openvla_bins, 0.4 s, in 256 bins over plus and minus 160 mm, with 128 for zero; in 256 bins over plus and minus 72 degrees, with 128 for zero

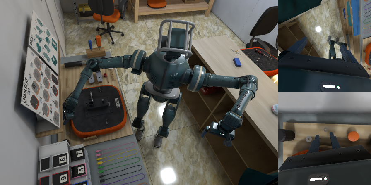R -557 213 1324, -49 72 49, -52 -69 50, 34. L 408 253 977, -7 62 78, -94 -29 15, 110. Base. Camera 1277, 7 -62 -78

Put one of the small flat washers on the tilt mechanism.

107 148 142 131 133 124 79 128 128 128 128 128 128 255 128 128 128
